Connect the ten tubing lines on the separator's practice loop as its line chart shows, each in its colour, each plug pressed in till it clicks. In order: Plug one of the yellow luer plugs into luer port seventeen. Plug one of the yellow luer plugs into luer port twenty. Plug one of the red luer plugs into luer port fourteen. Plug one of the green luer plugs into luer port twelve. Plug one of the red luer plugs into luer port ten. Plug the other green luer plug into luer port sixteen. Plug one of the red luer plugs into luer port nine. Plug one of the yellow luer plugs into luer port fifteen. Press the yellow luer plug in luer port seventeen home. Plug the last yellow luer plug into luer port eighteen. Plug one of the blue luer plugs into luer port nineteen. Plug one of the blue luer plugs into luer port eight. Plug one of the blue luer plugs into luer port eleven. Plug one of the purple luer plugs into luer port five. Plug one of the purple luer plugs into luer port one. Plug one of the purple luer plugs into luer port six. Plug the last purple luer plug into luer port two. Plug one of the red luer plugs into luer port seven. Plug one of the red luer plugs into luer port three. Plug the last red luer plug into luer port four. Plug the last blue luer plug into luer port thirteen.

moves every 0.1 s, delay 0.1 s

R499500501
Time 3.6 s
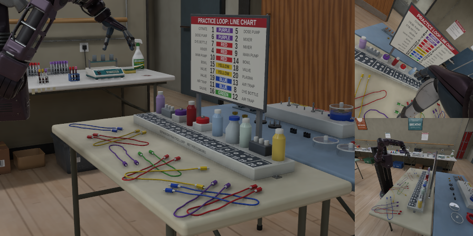C513 R444541697500600500598500522081t513490603i518589604m503590605r489590602l476588586e405493625

Rm500499500
Ri498500500m500484499r500491501l500498501
Ri496500500m500463488r500464495l502480506
Ri496500500m501453468r502447473l505455497
Ri497500500m502465463r502457456l506449473
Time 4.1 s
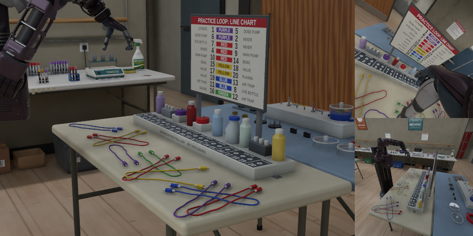C513 R444541697500600500598500522073t513490603i515589604m503561599r489564601l478575591e405493625

Rm501485474l503469461
Rr501497482l501490471
Rm500499495l500500487
Rt500501500i500499500m500500496r500501496l501500495
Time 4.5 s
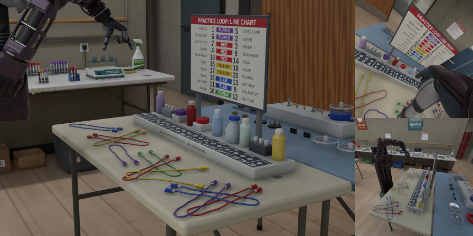C513 R444541697500600500598500522061t513489603i513589604m505537566r492533559l482532554e405493625

R501501498t500512501i500489501
R502503495t500515501i500485501
R506507488503503503500t500514501i500485501
R510513481507509508500t500512500i500487500
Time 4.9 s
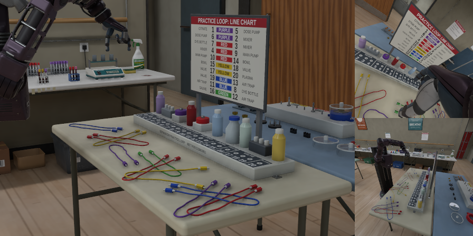C513 R445542696500600500598500522042t513502605i513576605m505537563r492534556l482533550e405493625

R512516477510514512500t500513500i500488500
R511516478510515513500t500512500i500488500
R508513484508513511500t500510500i500495500
R505508491505508507500t500504500i500495500
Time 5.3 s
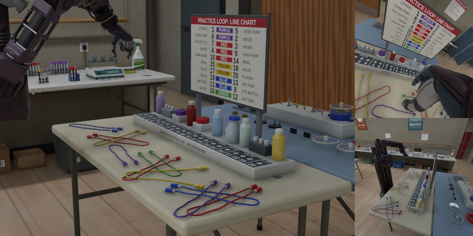C513 R449547688486598514599514505020t513516605i513561605m505537563r492534556l482533550e410495616

R502504496502504503500t500503500
Rt500503499i500494499r500500499
Rt501515496i502484496m500500498r500500498l500500498
Rt500507499i500494499m500500499r500500499l500500499
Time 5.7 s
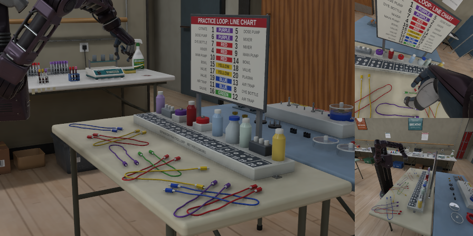C513 R450549686482597518598518500012t513521604i513556605m505537562r492534556l482533550e412497613

Rt500497501i499505501m501500500l500500501
Rt499492502m500500501r500500501l500500501
Ri499506501m500500501
R498499502
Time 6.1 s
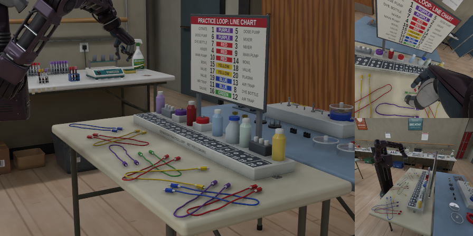C513 R450549686482597518598518500012t513522604i513557605m505537562r492534555l482533550e412497613

hold
hold
hold
B501501500
B510505502
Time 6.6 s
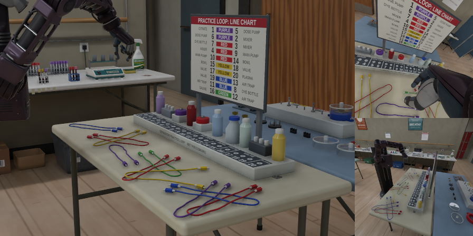C513 R450549686482597518598518500013t512521605i513557605m505537562r492534556l482533550e412497613

B524511505
B537517508
R505503504499500501500 B544521509
R503502503 B542520508
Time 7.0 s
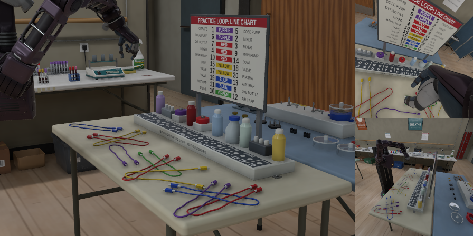C513 R456548693483597518598517502013t512521605i513557605m505537562r492534556l482533550e420497620

B533516506
B516508503
hold
hold
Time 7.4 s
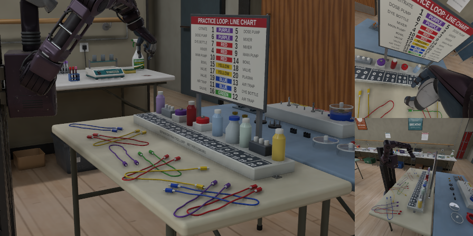C513 R469549706481597517598519503013t512521605i513557605m505537562r492534556l482533550e432497631

hold
hold
hold
hold
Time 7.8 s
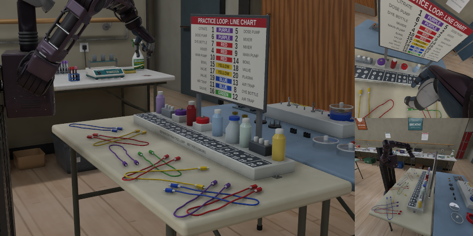C513 R467549704481597517598518503013t512521605i513557605m505537562r492534556l482533550e432497631

hold
hold
hold
R502501496
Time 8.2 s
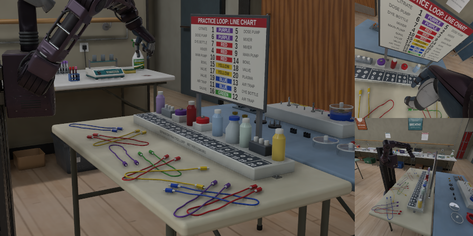C513 R467549705481597517598518503013t512521605i513557605m505537562r492534556l482533550e432497631

R506502489500501501500
R512508478503505504500
R516514470506510507500
R517519468510516512500
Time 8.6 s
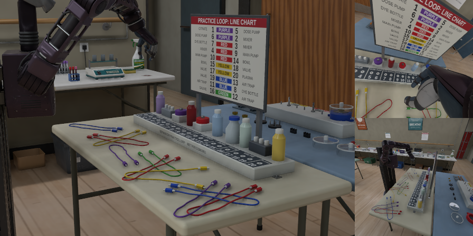C513 R471551699479596520598521500013t512521605i513557605m505537562r492534556l482533550e433498627

R516520471512521516500
R513519476513524519500e510516473
R511518478513524519500e508516475
R509518480514524519500e511522472
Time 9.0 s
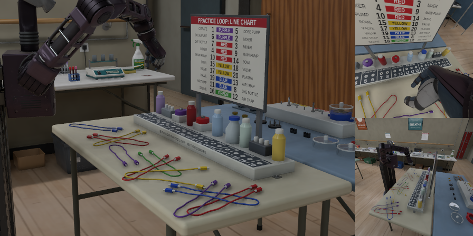C513 R477558688468584543587544478013t512521605i513557605m505537562r492534556l482533550e438504615

R509518480515523519500e513528469
R509519480515523520500
R508518481515522520500
R507518482514522519500e505529471
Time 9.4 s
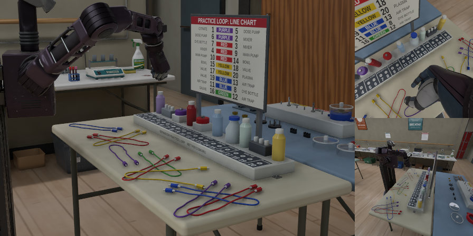C513 R481565681466563569562571466013t512521605i513557605m505537562r492534556l482533550e443514603

R507518482514522519500e504532471
R508518481514523520500
R507518481513523521500
R507517482512523521500
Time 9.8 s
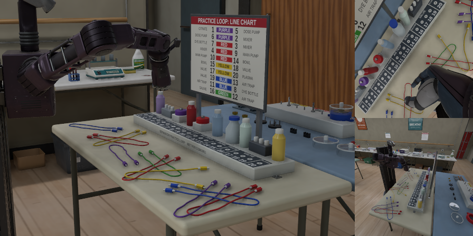C513 R484571674476540589529590467013t512521605i513557605m505537562r492534556l482533550e444526592

R506518482512523521500
R507518482512523521500e495528478
R506518482511523522500
R507518482510523522500
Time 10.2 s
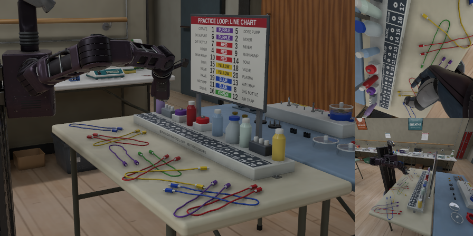C513 R488578667498520598492598479013t512521605i513557605m505537562r492534556l482533550e442535583

R507518482510523522500
R507519481509523522500
R507519481509523522500e492522486
R507518482509522523500
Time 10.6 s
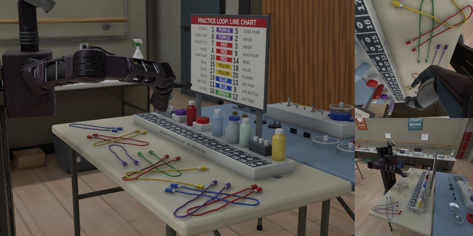C513 R492585659524511596459591500013t512521605i513557605m505537562r492534556l482533550e440543577

R507518482509523523500
R507517482508522523500
R507518482508523523500
R508517482508523523500
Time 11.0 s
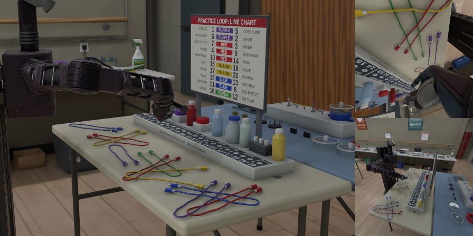C513 R496592651549512586437573526013t512521605i513557605m505537562r492534556l482533550e436550572

R508517483508523523500
R509517483508522523500
R509518482508522523500
R509517482508523523500
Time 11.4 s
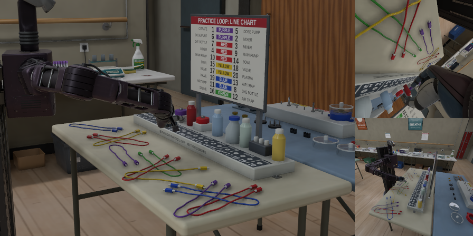C513 R500600644569522569430546554013t512521605i513557605m505537562r492534556l482533550e434554570

R509517481508523522500
R510518481509523522500
R511519481509523522500
R512520481508524522500
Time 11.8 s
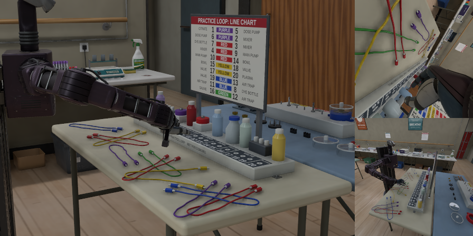C513 R505608635578539549441518579013t512521605i513557605m505537562r492534556l482533550e432557568

R512521482506524522500e501507500
R512523484506524522500e504506502
R511523487505522521500e507505504
R509522491504517516500
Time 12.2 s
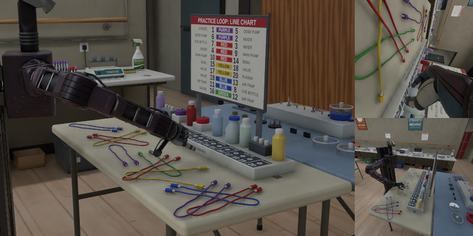C513 R510617627576559529468495595013t512521605i513557605m505537562r492534556l482533550e433559569

R507522494503513511500
R505516498
R502509500
R500503501500500500500
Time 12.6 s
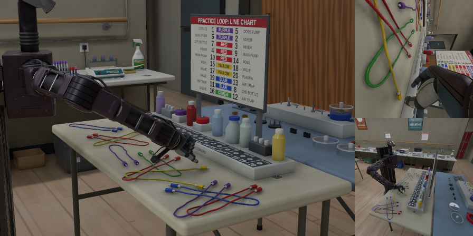C513 R513625625571568520483488598013t512521605i513557605m505537562r492534556l482533550e435562571

hold
hold
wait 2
R504501501
R508503503
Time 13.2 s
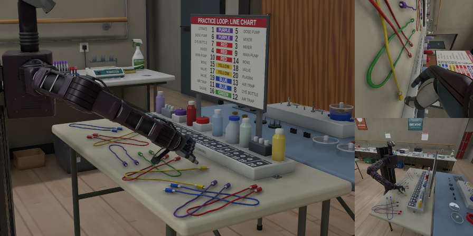C513 R513626625571568520483488598013t512521605i513557605m505537562r492534556l482533550e436562571

R513508505
R515511505
R511515503
R505516502
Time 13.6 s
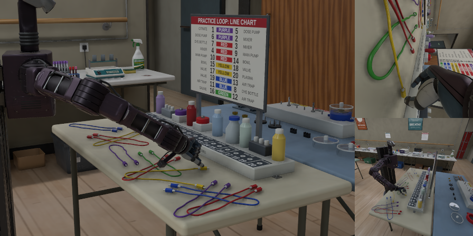C513 R518629626570568520483488598013t512521605i513557605m505537562r492534556l482533550e440565575

R501514500499500499500
R499508501
Rt501500500
hold
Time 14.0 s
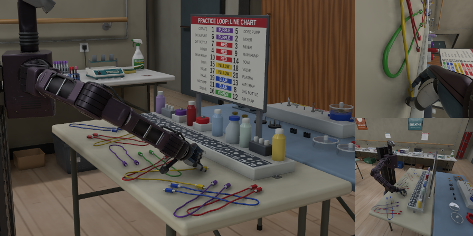C513 R519634626571568520483489598013t510521604i513557605m505537562r492534556l482533550e442568577

Rt504500500
hold
Rt505500500
Rt504504500i500496500
Rt503504500
Ri500495500
R500501501t503504500i500495500
Ri500495500
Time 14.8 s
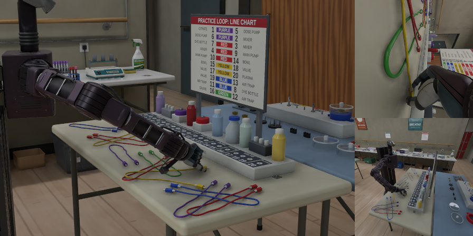C513 R519634626571567520483489598009t510523604i513554605m505537562r492534556l482533550e442568577

Rt503504500i501495500
Ri501495500
Rt503504500i501495500
Rt503501500i500498499
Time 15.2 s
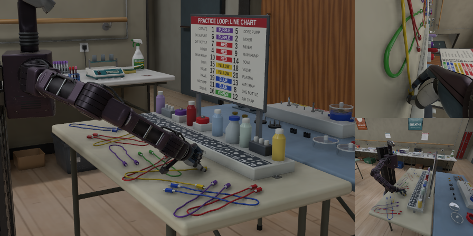C513 R519634626571567520483489598004t510526604i513548606m505537562r492534556l482533550e442568578

Rt503508498i501491496m500500499r500500499l500500499
Rt504516495i503484493m500500497r500500497l501500498
Rt505521492i504481491
Rm500500497l501500498
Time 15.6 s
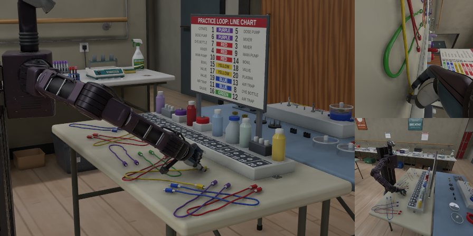C513 R519634626571567520483489598002t510527604i514546605m505537561r492534554l482533549e442568578

Ri502481491m500500497r500500498l501500498
Rr500500498
Rm500500497r500500498l500500498
hold
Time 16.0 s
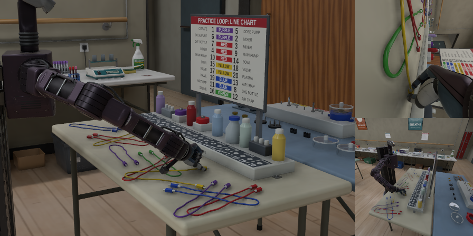C513 R519634627571567520483489598001t510528604i514546605m505537558r492534552l483533547e442568578

R498501500m500500498r500500498l500500498
R498496500m500500498r500500498
R499489501500501501500
R504473503503505502500t504516495i502483493m500501498r500501498l500501499
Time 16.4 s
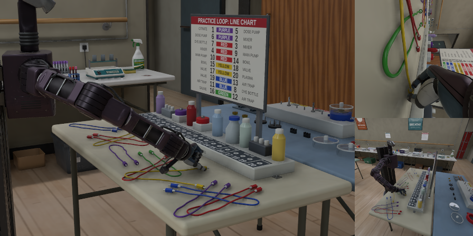C513 R519633626571568520483489598001t510528604i515546605m505537555r492533550l482533545e441568577

R508461504506510504500t504509498i500489496
R511460505510517507500t504507498i501491497
R512466506514523509500t504509498r500501499l500501499
R513474506517526510500t503510497
